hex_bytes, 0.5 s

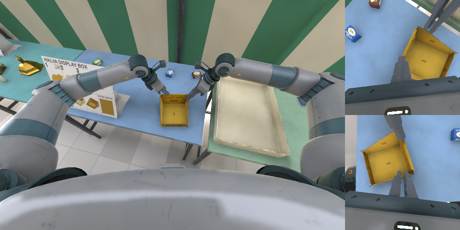R 95 526 432, -43 90 12, 42 8 91, 10. L -37 532 466, 38 89 25, 55 0 -83, 0. Base. Head -1 59. Camera 644, 0 86 51, 100 0 0

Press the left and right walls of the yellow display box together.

5F577B80670D847B6DFF93DB8CC6F67997C7578FF6800800800800800
